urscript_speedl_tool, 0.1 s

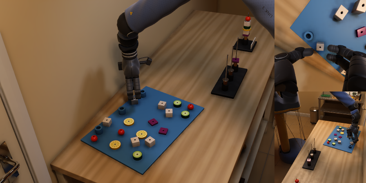R -83 836 1162, 0 100 1, 8 1 -100, 38, tips 0 -31 159, 15 30 160, -15 30 160. Base. Camera 897, -5 58 81, 100 8 0

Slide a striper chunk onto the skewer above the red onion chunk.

speedl(in_tool([0.001, -0.008, 0.111, 0.00, 0.00, 0.00]), a=5)
rq_move(191)
set_thumb([0.000, 0.000, 0.000])
set_index([0.000, 0.000, 0.000])
set_middle([0.000, 0.000, 0.000])
set_base([0.000, 0.000, 0.00])
